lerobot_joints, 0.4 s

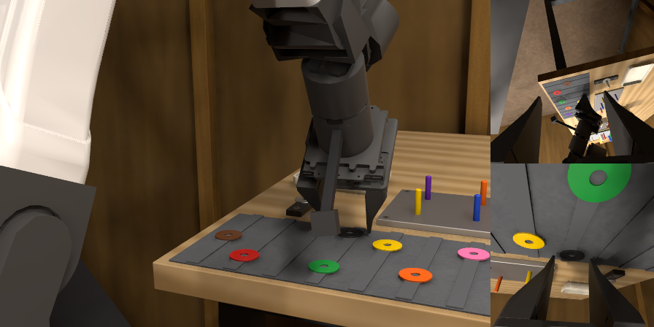R joints 26 24 114 6 80 -13, 453 -90 19, 45 41 -79, -67 74 0, 42. L joints 45 -37 127 57 92 -14, 214 166 182, 40 -37 -84, 82 54 16, 75. Camera 53 -624 249, 45 86 -24, 88 -47 -3
{"right_j1.pos": 25.7, "right_j2.pos": 23.8, "right_j3.pos": 114.0, "right_j4.pos": 5.9, "right_j5.pos": 80.2, "right_j6.pos": -13.1, "right_grip.pos": 55, "left_j1.pos": 45.5, "left_j2.pos": -36.8, "left_j3.pos": 127.1, "left_j4.pos": 57.0, "left_j5.pos": 91.6, "left_j6.pos": -14.2, "left_grip.pos": 100}

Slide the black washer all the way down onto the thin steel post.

{"right_j1.pos": 25.5, "right_j2.pos": 24.5, "right_j3.pos": 114.2, "right_j4.pos": 4.5, "right_j5.pos": 79.8, "right_j6.pos": -13.5, "right_grip.pos": 46, "left_j1.pos": 45.5, "left_j2.pos": -36.8, "left_j3.pos": 127.1, "left_j4.pos": 57.0, "left_j5.pos": 91.6, "left_j6.pos": -14.2, "left_grip.pos": 100}
